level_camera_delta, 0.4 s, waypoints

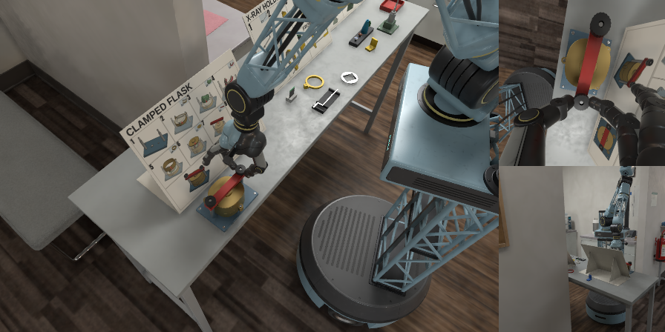R -22 810 547, -9 100 -4, -88 -6 48, 23, tips 0 -25 176, 30 95 176, 0 21 178, -30 96 176. Base. Camera 924, 0 83 56, 100 0 0

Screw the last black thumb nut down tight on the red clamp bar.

R500500499496582495485t500509496i500500500m500487495r500499500 B500500500
